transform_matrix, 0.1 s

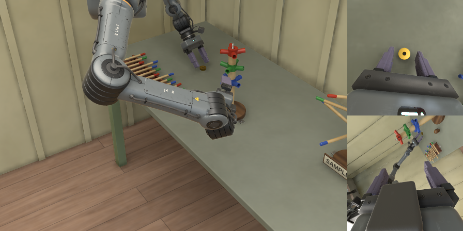R 309 -307 332, 11 98 -18, -33 -14 -93, 94. L 300 407 31, 41 -49 -77, -76 -65 1, 54. Base. Camera 167 -1527 1156, 0 80 -59, 100 -2 -3
right matrix: 0.937 -0.333 0.108 0.309 -0.161 -0.135 0.978 -0.307 -0.311 -0.933 -0.180 0.332; gripper: 0.094
left matrix: 0.503 -0.758 0.414 0.300 -0.579 -0.652 -0.489 0.407 0.641 0.006 -0.767 0.031; gripper: 0.054
base: 0.000 0.000 0.000

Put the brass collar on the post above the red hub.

left matrix: 0.503 -0.758 0.416 0.306 -0.580 -0.653 -0.488 0.401 0.641 0.004 -0.768 0.021
